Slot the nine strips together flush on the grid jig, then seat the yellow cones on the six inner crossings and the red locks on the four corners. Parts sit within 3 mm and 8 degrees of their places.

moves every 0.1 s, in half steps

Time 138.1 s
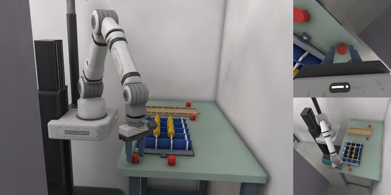C516 R491610445500600500428500431044e457496510

R500498500500500500460
R500500500500500500461
hold
hold
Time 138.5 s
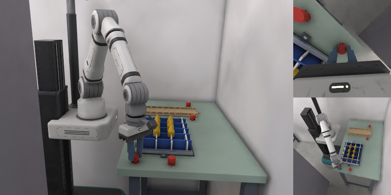C516 R491610445500600500428500431027e457496510

R500498500
R500484500500498500500
R501464503500492500500
R503442511500478500500
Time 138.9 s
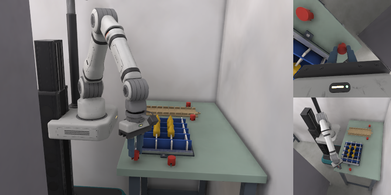C516 R491605445500600500431500428027e456494512

R505430524500464500500
R510436546500456500500
R514456566500454500500
R517480582502454501500
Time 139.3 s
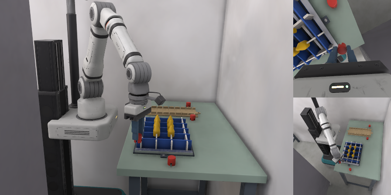C516 R493594454500600500453500412027e453488522

R518496585502458501500
R514510564500472500500
R509514540500486500500
R503512518
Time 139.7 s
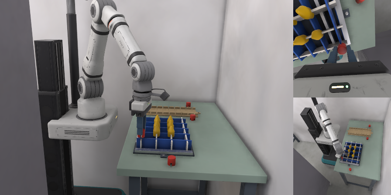C516 R496596468500600500473500404027e453484530

hold
hold
hold
R500502500501504503500
R500506500504508505500
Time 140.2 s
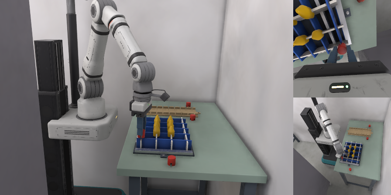C516 R496596468499600501472500404027e453484530

R501514498502506504500
R501518498
R500518500
R500514500
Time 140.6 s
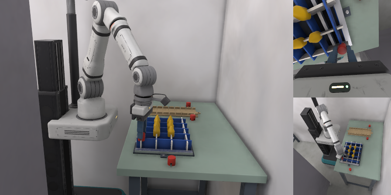C516 R496600468498600501470501405027e455486527

R500508500
hold
hold
R500502500502500501517
hold
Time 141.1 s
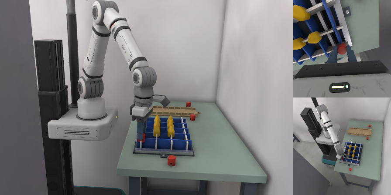C516 R496600468497600502470501405027e455486527

R500502500500500500500
hold
hold
hold
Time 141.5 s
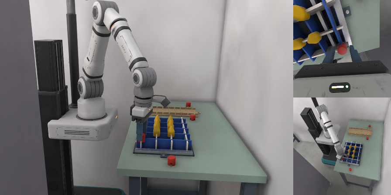C516 R496601468497600502470501405044e455486527

R500490500
R500476500
R507462492
R522454478
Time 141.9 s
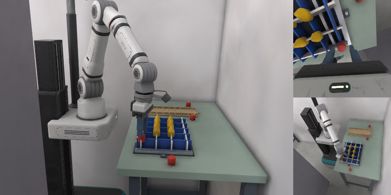C516 R497595467498600502470501405044e454485528

R543458458
R563470440499500497500
R577488424
R584504417499500497500
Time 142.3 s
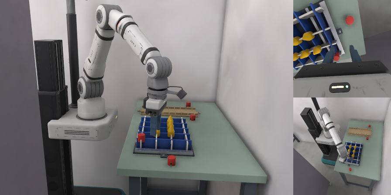C516 R511590454499600501470501405044e460490522

R577520424499500497500
R559538442498500496500
R537542464
R520538482
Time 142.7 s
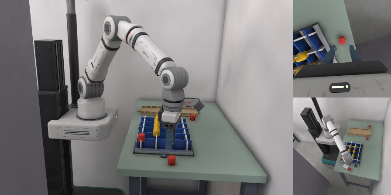C516 R522597443500600501470501405044e470501511

R509526493
R501512498
hold
hold
hold
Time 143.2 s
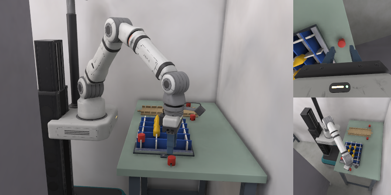C516 R523599443500600501470501405044e471503509

R502520501
R503542502
R503554502
R502546501
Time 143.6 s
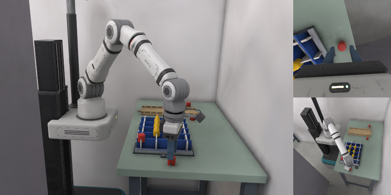C516 R523606443500600501470501405044e473505507

R500526500
hold
hold
hold
R498500499500500500460
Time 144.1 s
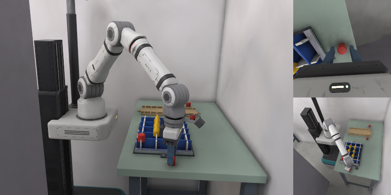C516 R523610443500600500470501405044e473507506

R500500500500500500460
R500500500500500500460
R500500500500500500460
R500500500500500500467
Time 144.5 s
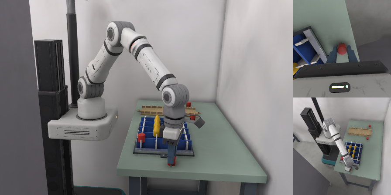C516 R523610443500600501470501405027e473507506

hold
R500496500
R499482502
R501462503500498500500
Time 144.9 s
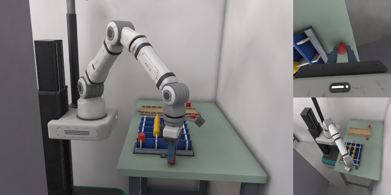C516 R523608443500600500470501405027e473506507

R509438512500492500500
R520426526500486500500
R536436549500484500500
R548458568500484500500
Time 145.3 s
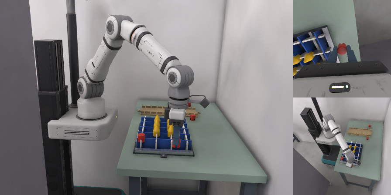C516 R529594450501600500479500402027e472501513

R557482580500484500500
R557498580500484500500
R543510560500488500500
R527516537
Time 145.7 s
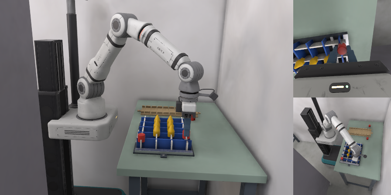C516 R539594465500600500489500401027e476498521

R511512516
hold
hold
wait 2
R499504497501504503500
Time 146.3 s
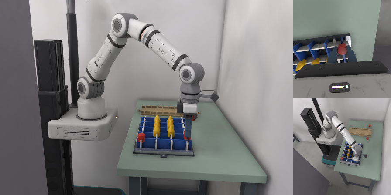C516 R540596466500600500489500401027e477498521

R499508497502506504500
R501514498502504504500
R500516500
R499516502
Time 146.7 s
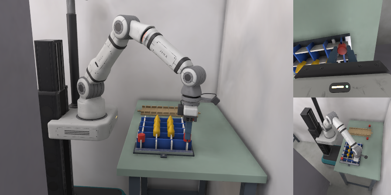C516 R540598465498600501486501401027e478500520

R500516500
R500510500
hold
hold
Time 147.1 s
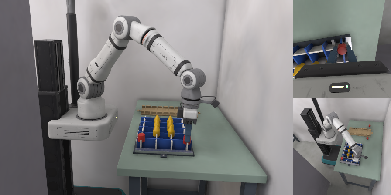C516 R540600466498600501486501401027e479501520

R500500500500500500517
hold
hold
hold
hold
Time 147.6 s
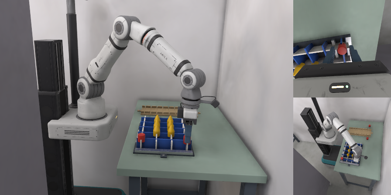C516 R540600466498600501486501401044e479501520

hold
R500490500
R500476500
R502464513
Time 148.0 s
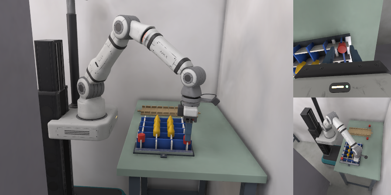C516 R540597466498600501486501401044e478500520

R507464532
R514472559
R521486587
R527496608
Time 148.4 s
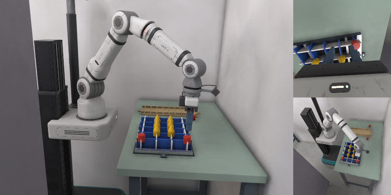C516 R542593477498600501486501401044e477495527

R530500619
R530500622501500498500
R530500622499500497500
R530498622
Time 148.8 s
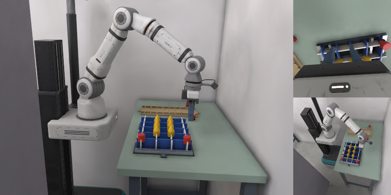C516 R548593502499600500486500401044e477491539

R531500625
R531500625501500498500
R530500622
R530498619
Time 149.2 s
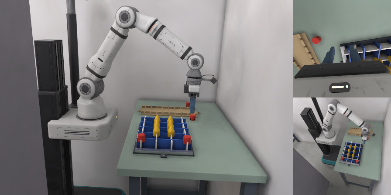C516 R555593528500600500486500401044e478489550

R529498617
R525506603
R520516581501500498500
R514526552
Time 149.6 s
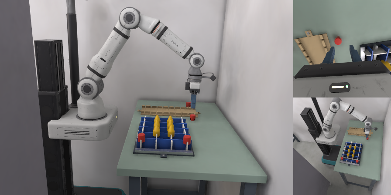C516 R560594550500600500486500401044e480489558

R506532525
R502528508
hold
hold
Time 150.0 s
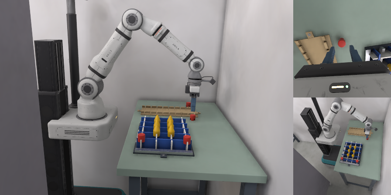C516 R561599553500600500486500401044e483491560

hold
hold
R503522499
R504542500
R504552500
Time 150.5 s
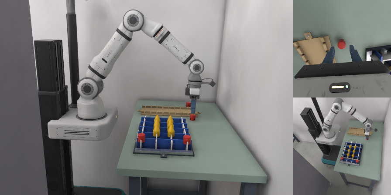C516 R561604553500600500486500401044e485493559

R502544501
R499528502
hold
hold
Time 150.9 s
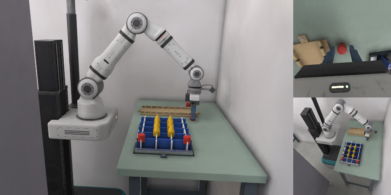C516 R562610553500600500486500401044e488495559

hold
hold
R500498500500500500460
R500498500500500500460
R500500500500500500460
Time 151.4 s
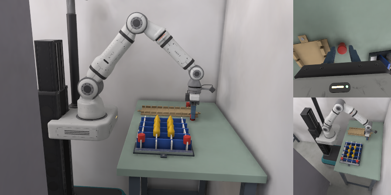C516 R562610553500600500486500401035e488495559

R500500500500500500460
hold
hold
R500498500
R500484500
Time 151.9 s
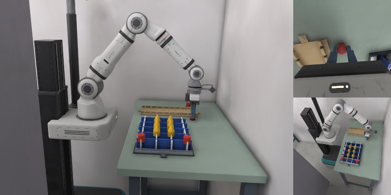C516 R562610553500600500486500401027e488495559

R497464498500502500500
R483440493500508500500
R465426484500514500500
R434428470500522500500
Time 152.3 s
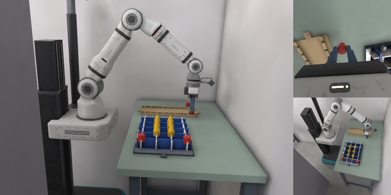C516 R558599552501600500481500402027e481490559

R408440460500528500500
R390460454500530500500
R385476451501530503500
R381490449501530503500
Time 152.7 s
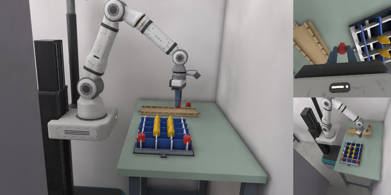C516 R537590542501600501461501408027e461480558

R381496449499530502500
R379500450499530502500
R383504450499530502500
R395514454499524502500
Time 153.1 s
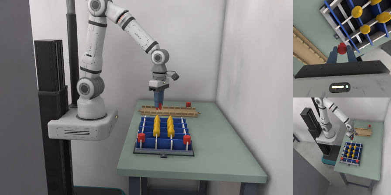C516 R513590532501600501442501419027e443476559

R413522463499516502500
R442528476
R470530487
R491520495
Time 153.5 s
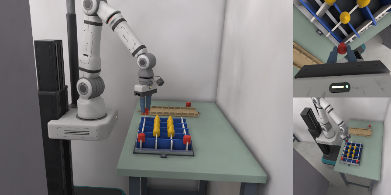C516 R500595526500600500436501423027e438475559

R498508499500500500500
hold
hold
R501504498499494497500
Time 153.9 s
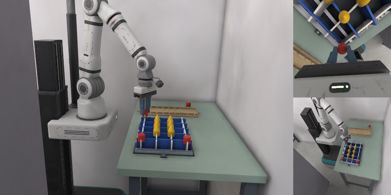C516 R499596526500600500436501423027e439476559

R501508498499490497500
R500514500498492499500
R500518500
R500518500
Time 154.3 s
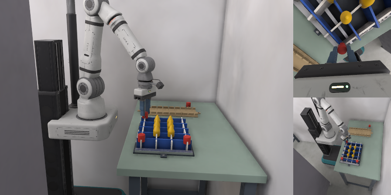C516 R499598526501600499440500420027e440476558

R500518500
R500520500
hold
hold
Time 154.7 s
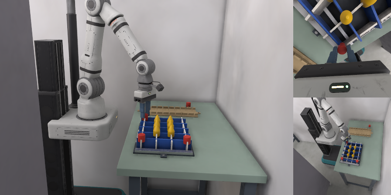C516 R500601526501600500440500420027e442476557

R500500500501500498517
hold
hold
hold
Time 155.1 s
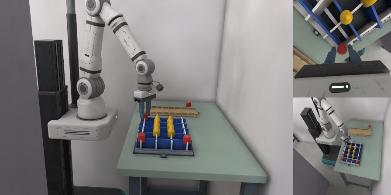C516 R500601526502600500440501420041e442476557

R500500500
hold
R500498500
R500482500
R502464504
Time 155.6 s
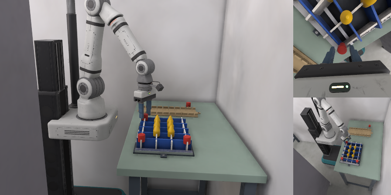C516 R500600526502600500440501420044e441476557

R513448517
R526444534
R548458561
R565476582499498502500
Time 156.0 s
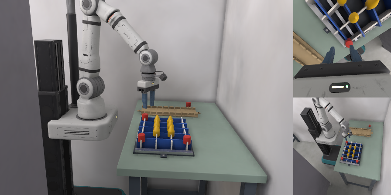C516 R505589533502600500440501420044e435475561

R578492597
R582500601502498501500
R583502604503498499500
R583502604503498499500
